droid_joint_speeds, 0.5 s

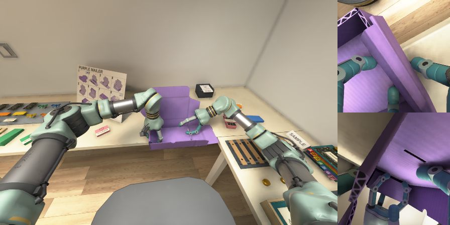R joints 49 43 -42 88 -100 89 5, 532 -149 46, 4 82 -57, -100 5 0, 74, tips 0 -46 147, 38 22 147, -38 22 146. L joints 84 14 -88 90 -132 110 128, 501 14 20, 0 0 -100, 4 100 0, 53, tips 0 36 146, 31 -18 147, -27 -17 146. Torso joints 270. Base. Head -7 40. Camera 109 -12 515, 76 -9 -65, -12 -99 0

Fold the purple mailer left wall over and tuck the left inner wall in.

[0.00, 0.00, 0.00, 0.00, 0.00, 0.00, 0.00, 0.34, 0.000, 0.000, 0.000, 0.000, 0.000, 0.000, 0.000, 0.000, 0.000, 0.00, 0.00, 0.00, 0.00, 0.00, 0.00, 0.00, 1.00, 0.000, -0.054, -0.016, -0.066, 0.036, -0.028, 0.059, 0.034, -0.026, 0.000, 0.000, 0.000, 0.000, 0.00, 0.00]
